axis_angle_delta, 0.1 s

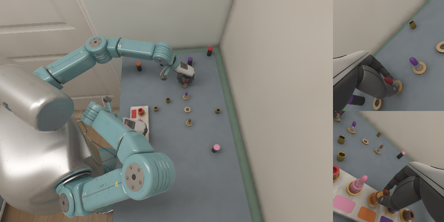R 379 -129 89, 0 0 -100, 77 -64 0, 5, tips 16 32 125, 16 61 125, 7 45 62. L 706 -6 41, 0 0 -100, -86 51 0, 5, tips 15 -33 125, 15 -62 125, 6 -43 74. Base. Camera 357 -404 799, 22 38 -90, 83 -55 -3

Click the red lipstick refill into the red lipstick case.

right position: 0.0 0.0 -0.5; rotation: 0.82 -0.56 0.09 0.1; gripper: 0.0; thumb: 0.0 0.8 -0.2; index: 0.1 -0.8 -0.3; middle: 0.0 0.0 0.0
left position: 0.0 0.0 0.0; gripper: 0.0; thumb: 0.0 -0.5 0.0; index: 0.0 0.5 0.0; middle: 0.0 0.0 0.0
base: 0.0 0.0 0.0
